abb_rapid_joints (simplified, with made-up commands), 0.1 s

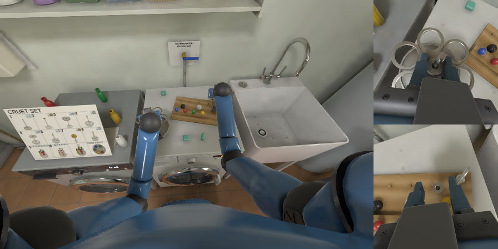R joints -1 27 90 -5 -77 7, 722 -228 115, 65 -8 -76, -12 -99 0, 45. L joints -19 8 125 -24 -92 24, 561 144 157, 69 19 -69, 26 -97 0, 28. Torso joints 664. Base. Camera 102 -6 728, 56 -5 -83, -8 -100 0
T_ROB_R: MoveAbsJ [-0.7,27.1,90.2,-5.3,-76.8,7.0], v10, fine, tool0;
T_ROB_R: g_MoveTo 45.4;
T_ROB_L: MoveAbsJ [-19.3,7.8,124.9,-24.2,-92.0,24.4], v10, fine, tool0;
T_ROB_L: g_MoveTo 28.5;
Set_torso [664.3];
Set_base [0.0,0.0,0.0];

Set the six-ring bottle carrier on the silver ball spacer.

T_ROB_R: MoveAbsJ [-0.7,27.0,90.4,-5.3,-76.8,7.0], v10, fine, tool0;
T_ROB_L: MoveAbsJ [-19.5,5.0,122.5,-24.2,-87.3,26.4], v200, fine, tool0;
T_ROB_L: g_MoveTo 0.0;
